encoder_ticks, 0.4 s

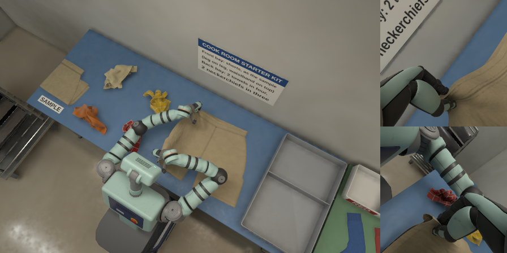R joints 110 50 -41 127 131 -91 48, 356 12 166, 0 1 -100, 5 100 1, 1, tips 11 25 104, 17 37 104, 3 39 105. L joints 106 23 -49 55 68 -85 65, 761 -19 80, 15 -3 -99, -97 18 -15, 0, tips 14 -24 104, 18 -36 103, 4 -34 103. Torso joints 89. Base. Camera 143 -366 1707, 28 19 -94, 51 -86 -2
3295,2618,1577,3498,3541,1008,2592,1,11,25,104,17,37,104,3,39,105,3253,2308,1496,2674,2817,1076,2786,0,14,-24,104,18,-36,103,4,-34,103,89,0,0,2048

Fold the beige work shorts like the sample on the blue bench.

3305,2697,1617,3488,3638,982,2563,0,17,61,86,14,16,90,5,27,97,3261,2302,1496,2678,2802,1083,2798,0,18,-59,87,14,-17,91,5,-26,98,89,0,0,2048
